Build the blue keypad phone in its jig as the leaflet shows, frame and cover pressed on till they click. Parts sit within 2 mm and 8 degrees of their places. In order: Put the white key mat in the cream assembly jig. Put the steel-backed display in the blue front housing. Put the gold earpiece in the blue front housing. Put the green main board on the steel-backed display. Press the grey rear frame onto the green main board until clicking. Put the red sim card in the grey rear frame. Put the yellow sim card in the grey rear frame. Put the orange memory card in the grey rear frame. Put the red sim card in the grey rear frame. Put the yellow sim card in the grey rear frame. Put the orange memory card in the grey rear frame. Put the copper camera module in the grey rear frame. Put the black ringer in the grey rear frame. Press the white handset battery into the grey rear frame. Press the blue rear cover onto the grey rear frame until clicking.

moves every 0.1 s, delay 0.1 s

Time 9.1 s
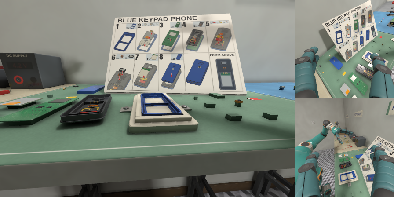C515 R531429298402517508509506599126t500425646i512574647m488574647e615489296 L451447307551549571571523434126t500575645i512426647m488426647e366455231 E479515

hold
R500498500 L500497500
R500491499e495493505 L500490499e502497504
R501483498501500500500e492486507 L501482498501500500500e503492504
R501477498e493480505 L500477499e504485502
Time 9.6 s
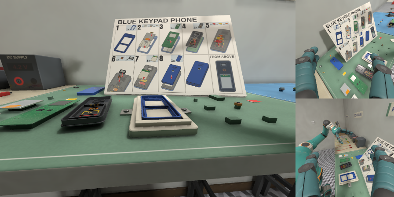C515 R536432297402516509510505599126t500425646i512574647m488574647e619494296 L455450307551549571571523433126t500575645i512426647m488426647e370461233 E479515

R500473498e495475503 L500473499e505481502
R500471498501500501500e496474502 L501470499501500501500e505477501
R501475499e496477500 L501473499e504478498
R501479500e496480499 L500478499e504480496
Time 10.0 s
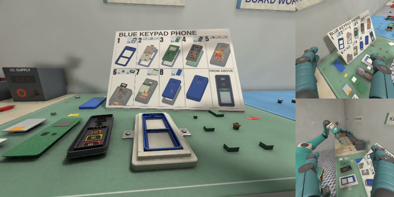C515 R538433293402516510511504599126t500425646i512574647m488574647e619495294 L458450305552548571570524433126t500575645i512426647m488426647e374464233 E479515

R500480499e497481498 L500480499e503481494
R500482499e497482496 L500482500e504482493
R500481500e496482495 L501481500e505481492
R500480501e496481494 L500481500e506480490
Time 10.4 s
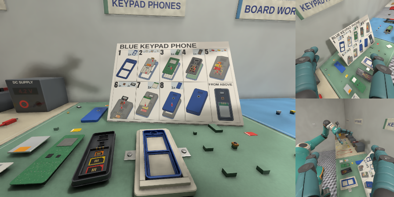C515 R537434293402515510511504599126t500425646i512574647m488574647e616496294 L457451304551548571570525433126t500575645i512426647m488426647e374465231 E479515

R499484502e496485492 L499486502e506483489
R498493504499500499500e495492490 L499495503499500499500e506490489
R498500506498500499500e496498494 L499503504498500499500e504499495
R499503504 L498505503
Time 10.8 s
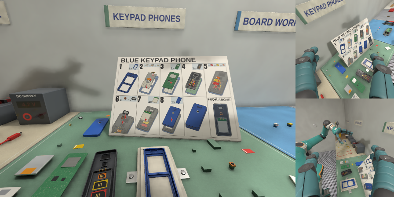C514 R537438293402516509510505599126t500425646i512574647m488574647e614501290 L457456303551548571570524433126t500575645i512426647m488426647e378469224 E479515

hold
hold
R501497498
E500502
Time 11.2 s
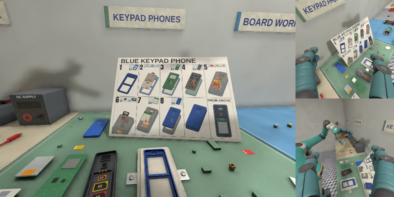C514 R537440293402516509510506599126t500425646i512574647m488574647e614503289 L456458304551549570570523433126t500575645i512426647m488426647e378471224 E479515

E501518
E501544
E502567
E502572
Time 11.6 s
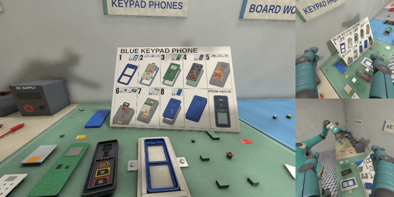C520 R538440291402516510511506599126t500425646i512574647m488574647e615502285 L458458302552549570570523432126t500575645i512426647m488426647e379470223 E479521

E502553
hold
hold
hold
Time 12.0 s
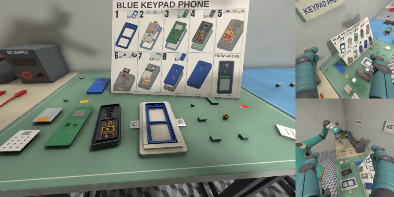C533 R538434295402516510511506599126t500425646i512574647m488574647e614497290 L457452307552549570570523432126t500575645i512426647m488426647e378465227 E479534

hold
hold
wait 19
R494505504497502497500t500502500i500498500m500498500 L502509502496499499500t500497500i500503500m500503500
R488512510493504493500t500511500i500489500m500489500 L503520503491497499500t500489500i500511500m500511500
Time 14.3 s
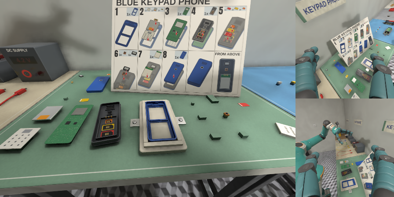C534 R538434296402517510511506599126t500425646i512574647m488574647e614497290 L458452307552549570570523432126t500575645i512426647m488426647e378465227 E479534

R482522516488506489500t500512500i500488500m500488500 L503533504487495499500t500488500i500512500m500512500
R478531521484509486500t500510499i500489499m500489499 L504544504483494500500t500490500i500511500m500511500
R478540524483512483500t500507499i500490499m500490499 L503552502479492500500t500492500i500511500m500511500
R482546525483513482500t500506500i500489500m500489500 L501555499478490501500t500494500i500511500m500511500
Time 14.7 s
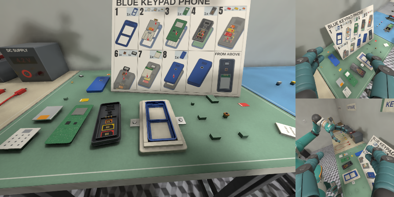C534 R529446303408537515525522594105t500438646i512560647m488560647e619491289 L459469308547564561576506435105t500562646i512440647m488440647e380467231 E479534

R488551524483515483500t500506500i500488500m500488500 L499557496478489502500t500494500i500511500m500511500
R494553522484516483500t500506500i500488498m500488498 L496556493479488503500t500494499i500511499m500511499
R501554520486516483500t500508500i500488494m500488494 L494555490479487504500t500493500i500511495m500511495
R507553518487516484500t500508500i500487488m500487488 L491554488480486504500t500492500i500512490m500512490
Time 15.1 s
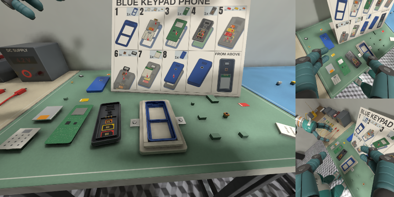C534 R525469314426564521552534578083t500445646i512545645m488545645e623481287 L458495305536582544586489450083t500554646i512454646m488454646e382472235 E479534

R513553516488517484500t500509499i500487486m500487486 L488553485480486505500t500492499i500513485m500513485
R518552514490517484500t500509495i500489490m500489490 L485552482481486507500t500491496i500505493m500505493
R524550511491517485500t500509491i500490495m500490495e505497494 L483549479482485509500t500491492i500503494m500503494
R529549509491517485500t500510489i500491499m500491499 L480547477483484509500t500491489i500502497m500502497
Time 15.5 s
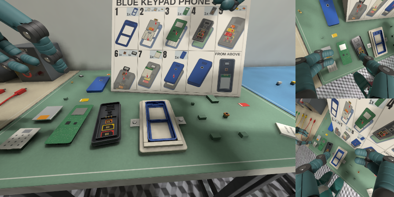C534 R531490320447581524574531559058t500455644i512530632m488530632e626476285 L453516299523594526595485471060t500545644i512467634m488467634e384477236 E479534

R533546507492517485500t500512489i500495500m500495500 L478542476484485510500t500490490i500499500m500499500
R537543505494517485500t500510492i500497500m500497500 L478536476486486510500t500489497i500505498m500505498
R541541502495516486500t500508496 L482527481490489508500t500503502i500501499m500501499
R542537499495516487500t500506499i500499500m500499500 L487517487493493506500t500502498
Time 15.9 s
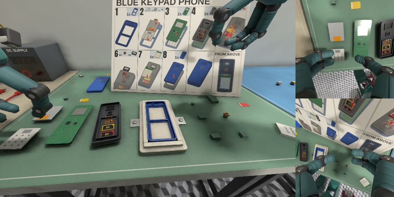C534 R549514323476594524594516531035t500471630i512523631m488523631e629475281 L442536287504600504600496499044t500531634i512470631m488470631e384482235 E479534

R541531497495515488500t500505500 L493508493t500497495i500503498m500503498
R538526496497513489500t500505499i500499499m500499499 L498502498499499501500t500486492i500509497m500509497
R529518496498509491500t500507498i500497499m500497499 L500500500t500499497i500499500m500499500
R519511497499506495500t500501499i500498499m500498499
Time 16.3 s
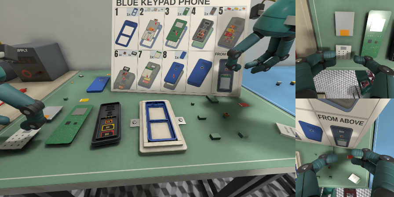C534 R567527322497598521599500510028t500477629i512522630m488522630e634472275 L439540284500600500600500504034t500526629i512475629m488475629e384483234 E479534

R510505499499503497500t500503499i500496499m500496499
Rt500498502i500501501m500501501
R499500500500500500500t500498501i500502501m500502501
Rt500498501
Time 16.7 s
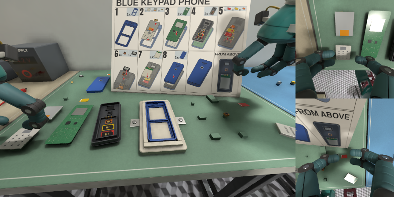C534 R570529321502598520600497506023t500479628i512519630m488519630e634470273 L439540284500600500600500504044t500532629i512470630m488470630e384483234 E479534

hold
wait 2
L498507499
L496514498
L496516498500499500500
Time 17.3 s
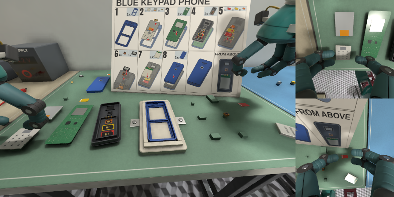C534 R570529321502598520600497506027t500477630i512521631m488521631e634470273 L439541284500600500600500504045t500532629i512470630m488470630e384483234 E479534

L498513499
L500508499
hold
hold
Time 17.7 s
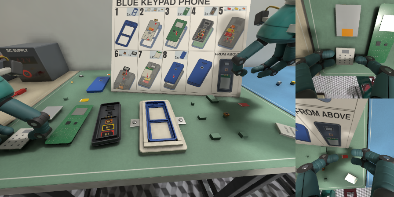C534 R570529321502598520600497506027t500477630i512521631m488521631e635470273 L438546284500600500600500505045t500532629i512470630m488470630e384486233 E479534

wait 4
Lt500493500i500508500m500508500
Li500510500m500510500
Li500505500m500505500
Lt500501500i500499500m500499500
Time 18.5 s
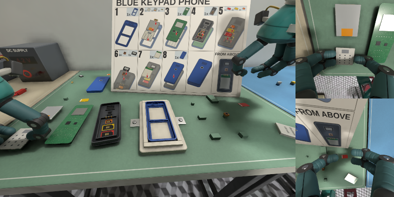C534 R570529321502598520600497506027t500477630i512521631m488521631e634470273 L438546283500600500600500504038t500529629i512473630m488473630e384486233 E479534

Lt500499499i500501499m500501499
Lt500498499i500502499m500502499
hold
Lt500497499i500503500m500503500
hold
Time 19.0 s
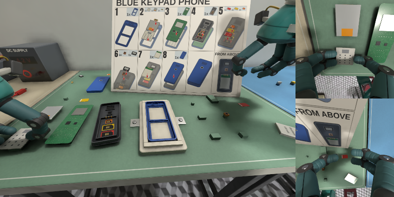C534 R570529321502598520600497506027t500477630i512521631m488521631e634470273 L438546283500600500600500504035t500528629i512475630m488475630e384486233 E479534

hold
L500499500m500503499
L500498501
L500492501
